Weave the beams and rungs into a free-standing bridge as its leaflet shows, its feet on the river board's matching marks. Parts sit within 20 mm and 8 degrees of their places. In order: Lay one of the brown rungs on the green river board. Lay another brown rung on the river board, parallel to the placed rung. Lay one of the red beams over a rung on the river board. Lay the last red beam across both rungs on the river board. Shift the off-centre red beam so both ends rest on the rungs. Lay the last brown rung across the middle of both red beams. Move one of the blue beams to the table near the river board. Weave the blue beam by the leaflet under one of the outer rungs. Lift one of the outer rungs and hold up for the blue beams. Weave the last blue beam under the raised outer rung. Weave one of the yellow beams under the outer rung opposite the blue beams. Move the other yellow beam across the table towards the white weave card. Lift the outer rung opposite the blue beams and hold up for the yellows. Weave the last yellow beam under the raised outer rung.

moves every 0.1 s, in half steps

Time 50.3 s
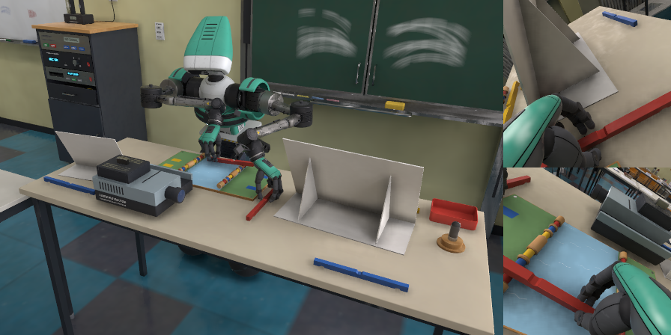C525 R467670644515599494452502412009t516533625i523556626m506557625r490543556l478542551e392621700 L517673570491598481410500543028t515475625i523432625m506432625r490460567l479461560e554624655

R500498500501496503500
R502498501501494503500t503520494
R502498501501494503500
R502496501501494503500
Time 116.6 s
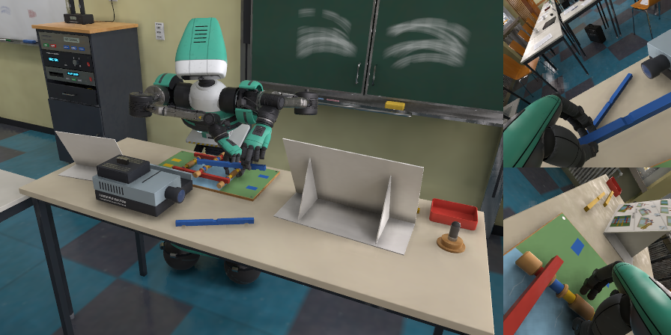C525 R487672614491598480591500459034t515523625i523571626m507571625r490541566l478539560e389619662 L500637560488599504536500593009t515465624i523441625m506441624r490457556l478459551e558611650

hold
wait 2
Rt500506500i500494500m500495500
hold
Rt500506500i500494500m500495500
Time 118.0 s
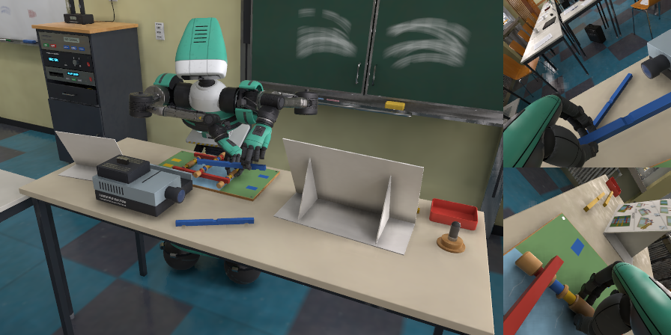C525 R487672614492598480591499459017t515529625i524561626m507561625r490541565l479539558e389619662 L500637560488599504536500593009t515465624i523441625m506441624r490457556l478459551e558611650

Ri498488496r500500497l501500497
R497494501499500497500i498487496m499490496r500500497l501501497
R495480502497500492500
R494462504494500486500t502518495i498489497m499492497r500500497l500500498
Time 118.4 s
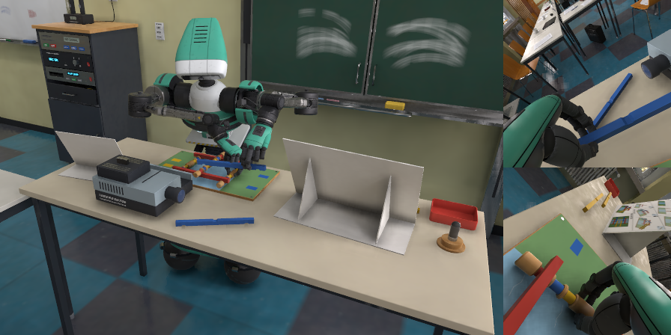C525 R486671614494598480591497459016t515529624i525560626m506560625r490541561l479540554e388619662 L500637560488599505536500593009t515465624i523441625m506441624r490457556l478459551e558611650

R493452505490500479500t501515496i498491497m499493498l500500498
R488450505489500477500t501516495m500493497r500501497l500500498
R486450506489500477500t502518494i498490496m500492496l500501498
R486452506490500479500t502520493i498489496m500491496r500501498
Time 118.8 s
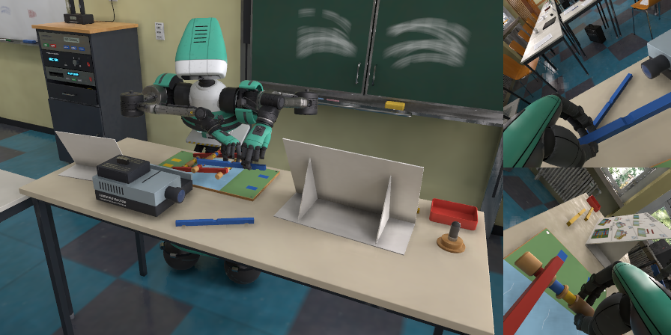C525 R485662614508596473589481459016t515529624i524560626m507560625r490541558l479540552e379619664 L500637560488599504536500593009t515465624i523441625m506441624r490457556l478459551e558611650

R485452508489500477500t502522493m499491496r500501499l500501499
R485456508490500479500l500501499
R483462507491500482500t502521493r499501499
R488474505495500488500
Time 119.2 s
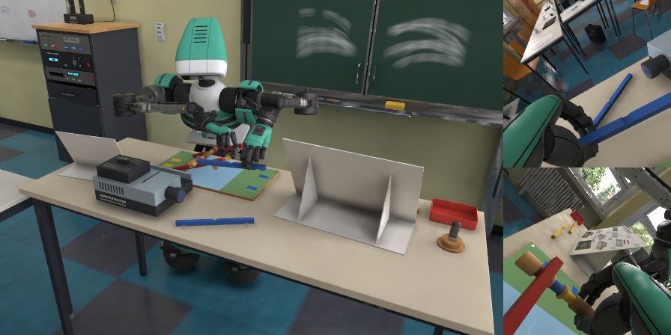C525 R482653616522592466586465461016t515529624i524560626m506560625r490542556l478541551e371621667 L500637560488599504536500593009t515465624i523441625m506441624r490457556l478459551e558611650

R494488504
R499496502499500497500
hold
hold
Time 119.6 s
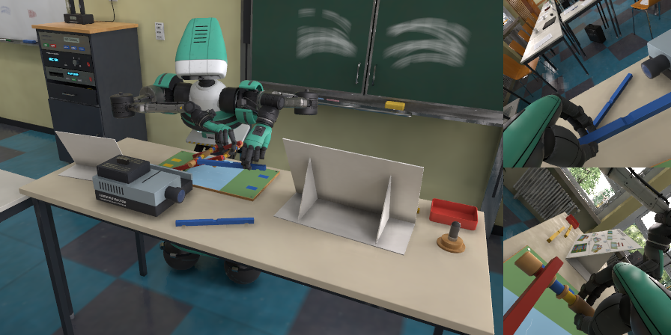C525 R482651616525590465584462462016t515529624i524560626m506560625r490542556l478541551e369622668 L500637560488599504536500593009t515465624i523441625m506441624r490457556l478459551e558611650

hold
L508492520500496500500
R502498501499502502500 L518482540502490501500
R502498501499504502500 L531470564501484498500
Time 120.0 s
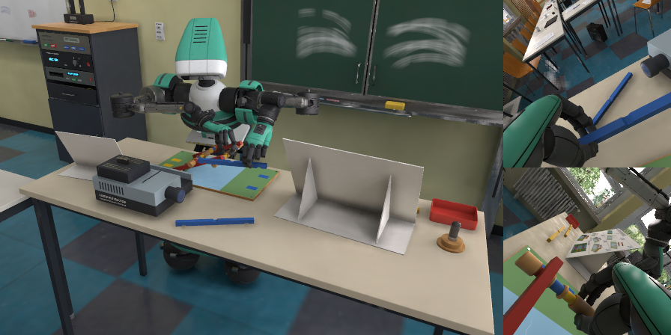C525 R482651616524591465584463461016t515529624i524560626m506560625r490542556l478541551e369622668 L502636563488599504533500594009t515465624i523441625m506441624r490457556l478459551e560612653

L542464581499480497500
R499498502498502499500 L559466583504482502500
L577470574508486506500
L592482557511492510500
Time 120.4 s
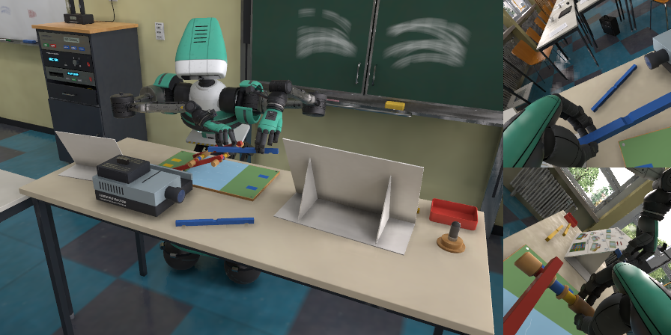C525 R482651616524590464584462460016t515529624i524559626m506560625r490542556l478541551e369622668 L513629578486599504522499598009t515465624i523441625m506441624r490457556l478459551e569617664

L602496546508494511500
Rt503521493 L605518536505500509500
L599538534501504507500
L587558536499510506500e520554563
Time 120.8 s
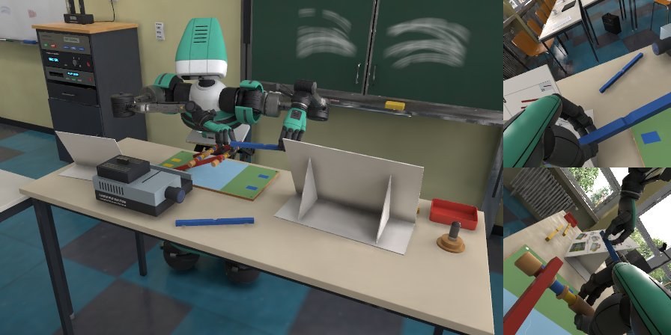C525 R482651616524590464584462460016t515529624i524560626m506560625r490542556l478541551e369622668 L533632586480598507521498598009t515465624i523441625m506441624r490457556l478459551e575625676

Re500494500 L571572542497514505500e516560563
L542582550502518505500e510558561
L516584557504520504500e506548561
L487586563506516505500m500507498e502544559
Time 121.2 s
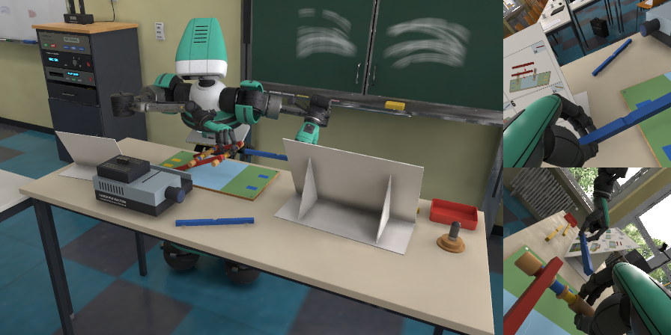C525 R482651616523590464584462460016t515529624i524560626m506560625r490542556l478541551e369621668 L543648596477597509532498595009t515465624i523441625m506441624r490457556l478459551e578636689

L469578558505512509500e498542557
L464562545502508510500
L472540531498506508500
L483520516
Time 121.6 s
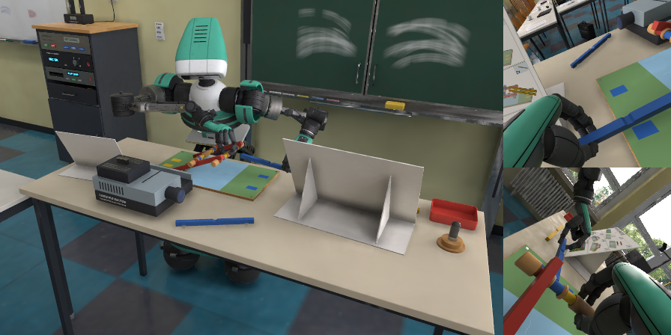C525 R482651616524590464584462460016t515529624i524560626m506560625r490542556l478541551e369621668 L537661605472595512538500592009t515465624i523441625m506441625r490457556l478459551e577643699

L493506505499500502500
hold
hold
hold
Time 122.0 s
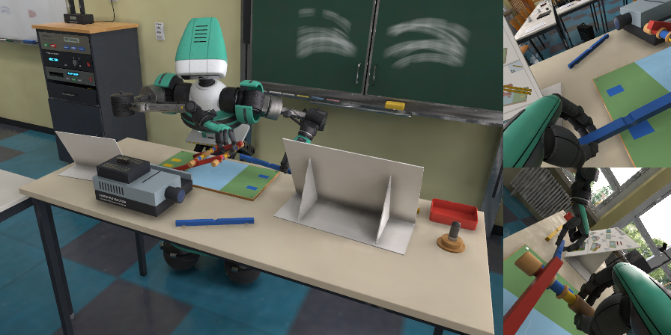C525 R482651616523590464584462460016t515529624i524560626m506560625r490542556l478541551e369621668 L536662606472595511538500592009t515465624i523441625m506441625r490457556l478459551e577644700

L485502504499502502500
L466506506499506502500
L450512515502504505500
L445514522505502512500e498510508
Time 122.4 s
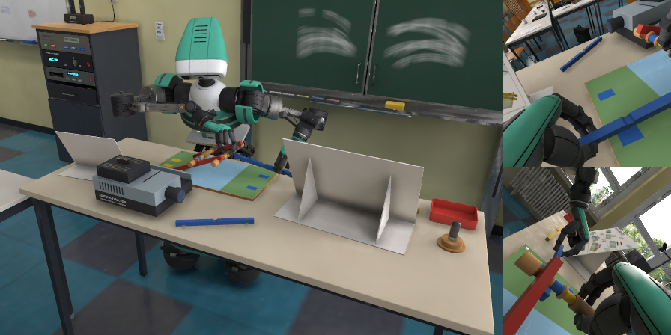C525 R482651616523590464584462460016t515529624i524560626m506560625r490542556l478541551e369621668 L529663608470594513540501592009t515465624i523441625m506441625r490457556l478459551e577643700

L444514528507500517500e496514512
L445510526507500517500e496514512
Rt504521493i497489496m499490496 L445504526505500516500
L447500525506500514500
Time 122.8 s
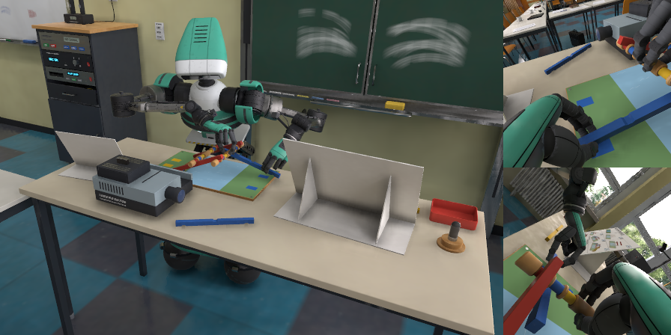C525 R482651616523590464584462460016t515529624i524560626m506560625r490542556l478541551e369621668 L517665613460590517540501591009t515465624i523441625m506441625r490457556l478459551e577646702

L449500526506500514500i499511496m499508496
L450500524506500514500
L454498522505500512500e498508504
L459496520505500509500
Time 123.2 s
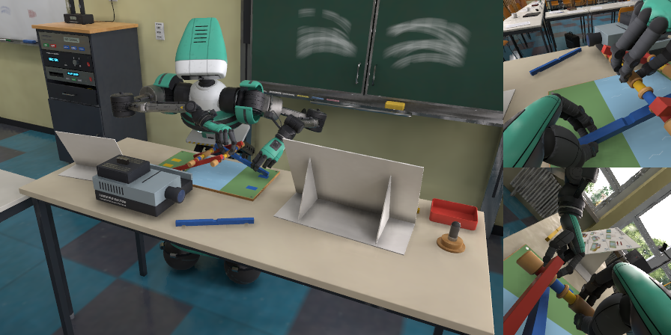C525 R482651616524590464584462460016t515529624i523560626m506560625r490542556l478541551e369621668 L507665618452585521540500592009t515465624i524442625m506441625r490457556l478459551e577646704

L464496518504500506500
L470496516502500505500
L482498509
L494498504501500503500
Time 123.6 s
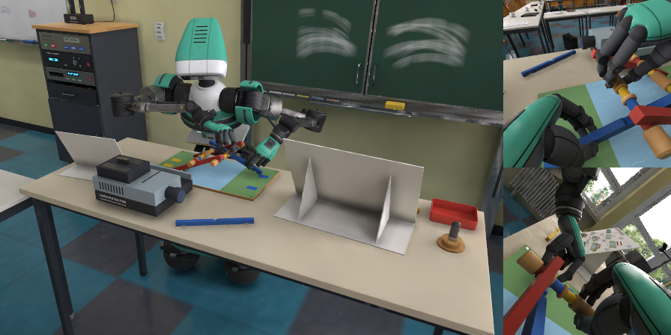C525 R482651616524590464584462460016t515529624i523560626m506560625r490542556l478541551e369621668 L502664620450584522540500592009t515465624i524442625m506441625r490457556l478459551e577646704

hold
hold
hold
L499500502499500497500
L499500502498500495500
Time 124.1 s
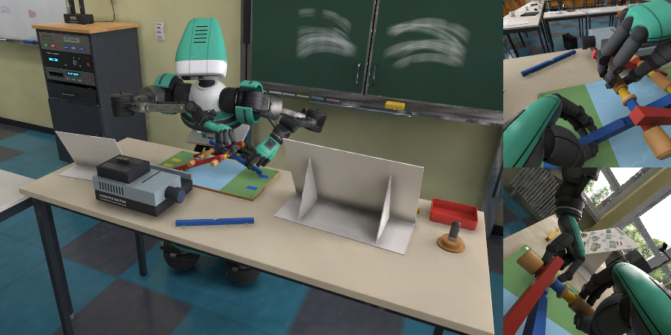C525 R482651616524590464584462460016t515529624i523560626m506560625r490542556l478541551e369621668 L502664620450584522540500592009t515465624i524442625m506441625r490457556l478459551e577646704

L497502501499500493500
Rt502521493i499489496 L496502503499500493500
L496506503
L496508503
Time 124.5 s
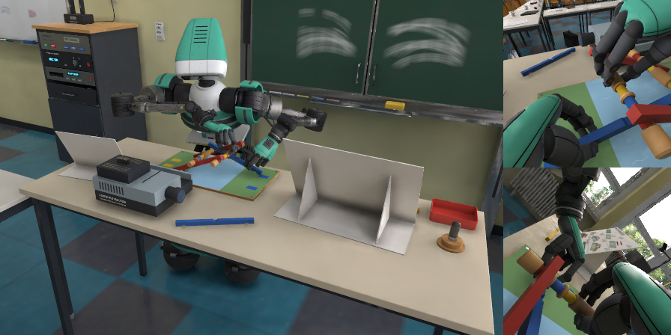C525 R482651616524590464584462460016t515529624i524560626m506560625r490542556l478541551e369621668 L502665621454586521540499592009t515465624i524442625m506441625r490457556l478459551e577645703

L499508502
hold
L500500500
hold
hold
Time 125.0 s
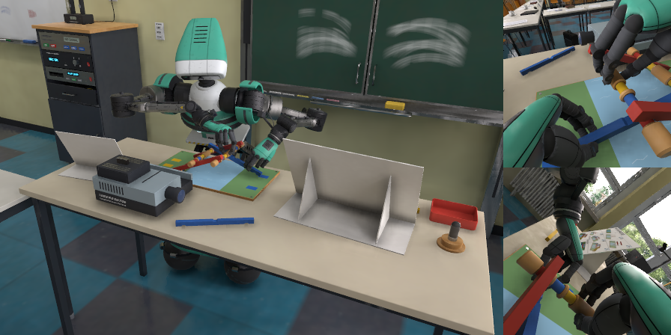C525 R482651616523590464584462460016t515529624i524560626m506560625r490542556l478541551e369621668 L501667621454586521540499592009t515465624i524442625m506441625r490457556l478459551e577645703

Lt502490497i499506498m500504498
Lt500501500i500501500m500501500
Li500499500m500499500
Lt500501500i500498500m500498500
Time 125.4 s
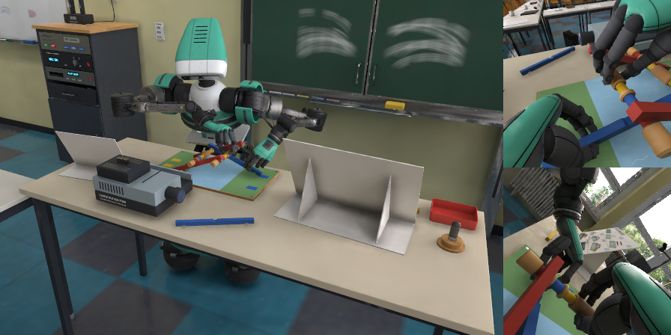C525 R482651616523590464584462460016t515529624i524560626m506560625r490542556l478541551e369621668 L501666621454586521540499592012t515467625i524440626m506440625r490457556l478459551e577645703

Lt500501500i500497500m500497500
Lt500502500i500497500m500497500
Lt500508500i500493500m500493500r500502504l500501503
Lt500507500m500495500r500501504
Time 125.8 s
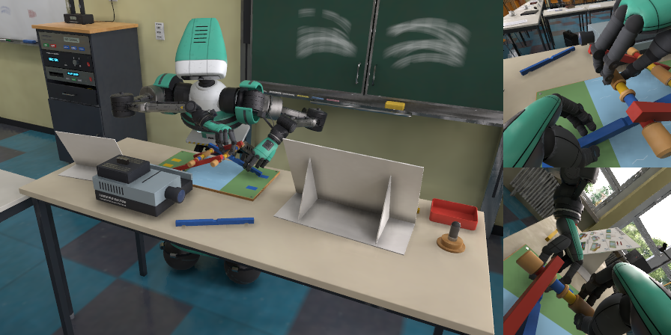C525 R482651616523590464584462460016t515529624i524560626m506560625r490542556l478541551e369621668 L501666621454586521540499592023t515472625i524435625m506434625r490458558l478459553e577645703

Li499496500r500502507l501502506
Lm500499500
Lr500500503l500500503
Lr500500502l500500502
L503488499r500500502
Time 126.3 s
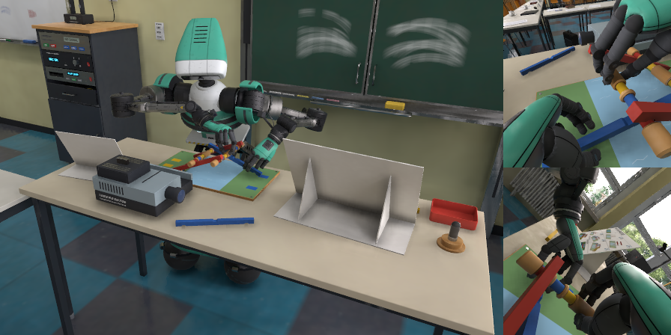C525 R482651616523590464584462460016t515529624i524560626m506560625r490542556l478541551e369621668 L501666621454586521540499592028t514475625i523432626m506432625r490459564l478461558e577645703

L510470498e499502493
L513456482500498500500r500500501l501500501e502496479
L511450459499494497500e504482455
L502462432497490492500e506464434
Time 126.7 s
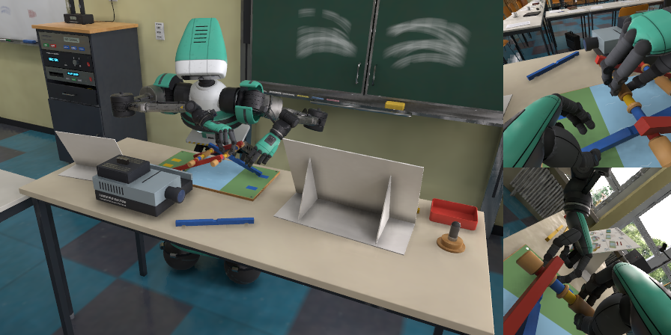C525 R482651616523590464584462460016t515529624i524560626m506560625r490542556l478541551e369621668 L504659617454586520539499592028t514475625i523432626m506432625r490459565l479461559e577644699

R500500500 L491482411496486489500
L483500398495482488500
L481506395495482488500
L480506392495482487500
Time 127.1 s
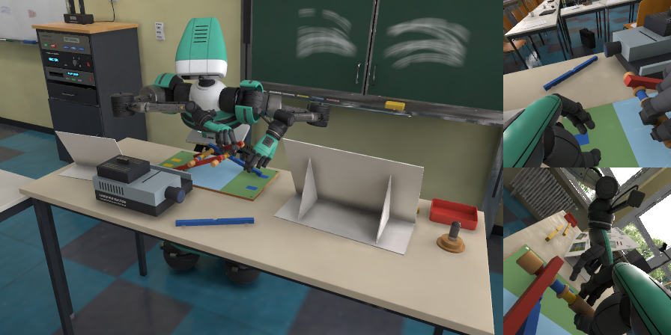C525 R482651616523590464584462460016t515529624i524560626m506560625r490542556l478541551e369621668 L501657598459590514529499596028t514475625i523432626m506432625r490459566l479461559e577632682

L480506392495480487500
L480506392495480487500
L480506392494480486500
L480506392494480486500e445448417
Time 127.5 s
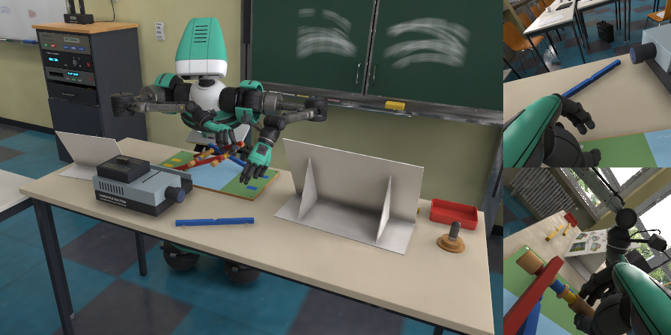C525 R482651616523590464584462460016t515529624i524560626m506560625r490542556l478541551e369621668 L497659576466594507516499599028t514475625i523432626m506432625r490459566l479461559e570620664

L480508392495480487500e436450422
L480506392497480487500e424454418
L480508392498480486500e416462421
L480506392496480485500
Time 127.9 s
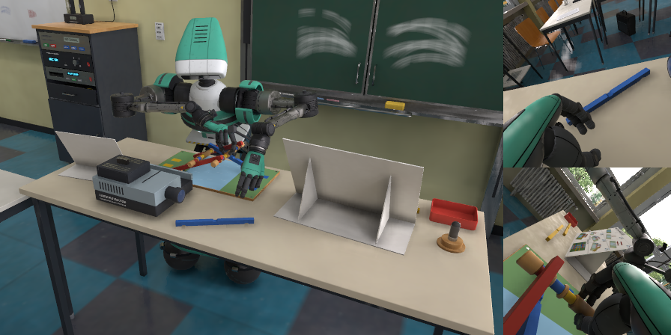C525 R482652616523590464584462460016t515529624i524560626m506560625r490542556l478541551e369622668 L494660554474596502503498600028t514475625i523432626m506432625r490459566l479461559e555611648

L482504393496482485500
L483506407497484487500
L488506429498486490500
L493504456
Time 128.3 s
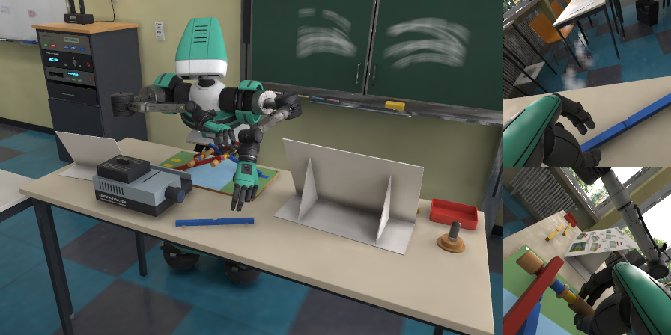C525 R482651616523590464584462460016t515529624i524560626m506560625r490542556l478541551e369621668 L490661535482598500492499600028t514475625i523432626m506432625r490459566l479461559e537610636

hold
L500500496498498499500
Rt501521493m500490495
hold
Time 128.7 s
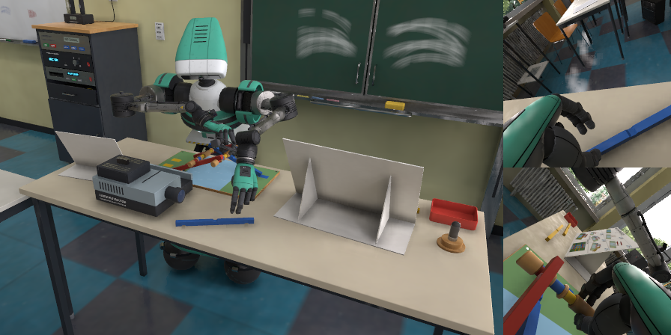C525 R482651616523590464584462460016t515529624i524560626m506560625r490542556l478541551e369621668 L490661533483598498490500600028t514475625i523432626m506432625r490459566l479461559e534610634

L500502500
L499516502
L498532504e499504497
L497548505
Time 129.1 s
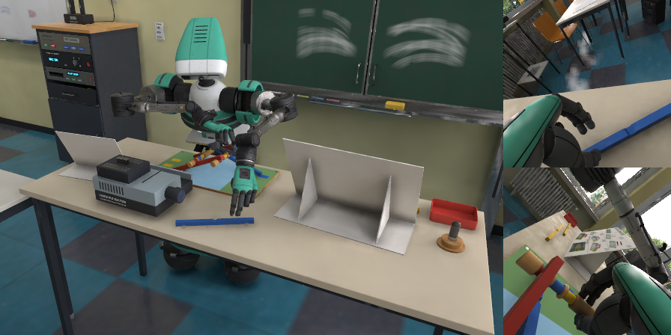C525 R482651616523590464584462460016t515529624i524560626m506560625r490542556l478541551e369621668 L490664533483598498490500600028t514475625i523432626m506432625r490459566l479461559e534611634

L498550504
L501544503
L499530502
L499514502
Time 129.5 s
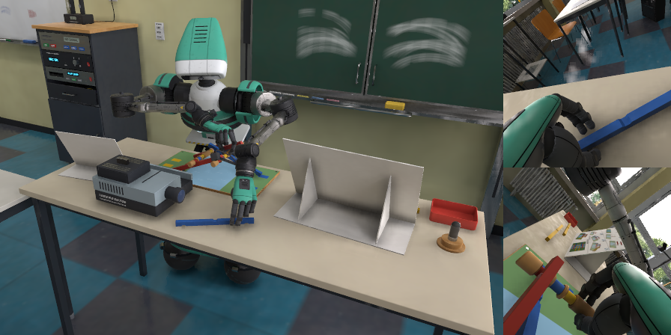C525 R482651616523590464584462460016t515529624i524560626m506560625r490542556l478541551e369621668 L489673533483598498490500600028t514475625i523432626m506432625r490459566l479461559e534614634

hold
L500502500
L500502500
Lm500499501
Lt501494500i500505500m500503501
hold
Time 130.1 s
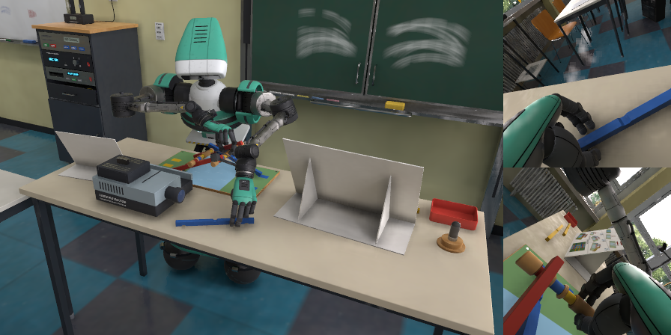C525 R482651616523590464584462460016t515529624i524560626m506560625r490542556l478541551e369621668 L489673533483598498490500600026t515474625i523433626m506433625r490459566l479461559e534614634

Lt500494500i500506500m500504501
Lt500495500i500506500m500505500
Lt500495500i500506500m500505500
Lt500495500i500506500m500505500
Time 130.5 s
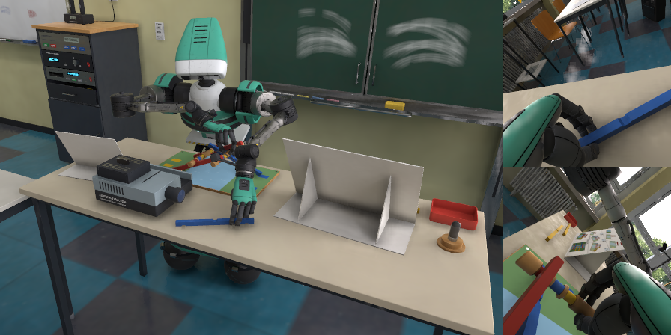C525 R482651616524590464584462460016t515529624i524560626m506560625r490542556l478541551e369621668 L489673533483598498490500600013t515467625i524440626m506438625r490459566l479461559e534614634

Lt500500499i500501499m500504500
Lt500500499m500504500
Lt501490497i499506498m500502499
Lt502481495i499510498m500504498r500500497l500500498
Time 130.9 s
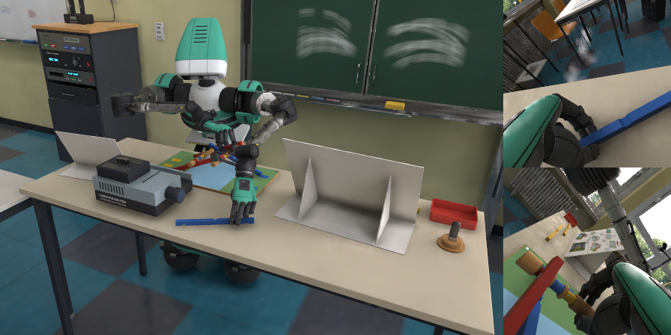C525 R482651616524590464584462460016t515529624i524560626m506560625r490542556l478541551e369621668 L489673533483598498490500600011t515467625i524442625m506441625r490459566l479461559e534614634

Lt502476492i498512497m499507497
Li497512496m499507497r500500497l501500497
L500490500m499508496r500500497
L502468501l501499498
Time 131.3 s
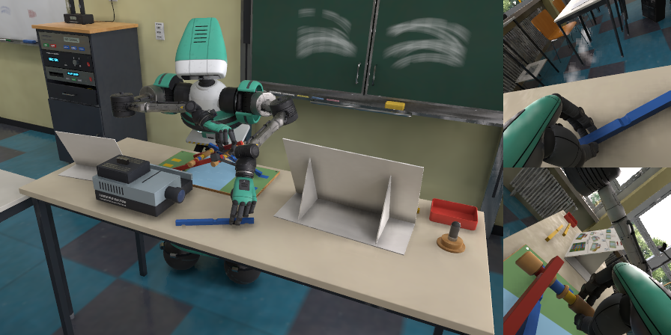C525 R482651616524590464584462460016t515529624i524560626m506560625r490542556l478541551e369621668 L489673533483598498490500600009t515465625i523442626m506441625r490459562l479461556e534614634

L516446512501498498500i498513495r500500497l500500498
L543438535502498496500e546466529
L565444559503502490500r500499497l500500498
L568454578503512484500
